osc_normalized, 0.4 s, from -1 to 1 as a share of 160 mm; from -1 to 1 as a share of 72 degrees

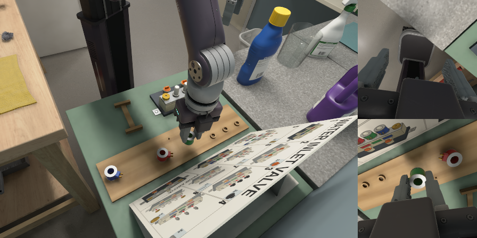R 505 -416 84, 0 0 -100, -67 -75 0, 28. L 411 48 186, 0 0 -100, 0 -100 0, 94. Base. Camera 580 -714 536, -22 57 -79, 87 49 11

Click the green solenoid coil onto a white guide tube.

[-0.178, 0.299, 0.263, 0.003, -0.004, 0.366, 1.00, 0.000, 0.000, 0.000, 0.000, 0.000, 0.000, -1.00, 0.000, 0.000, 0.000]
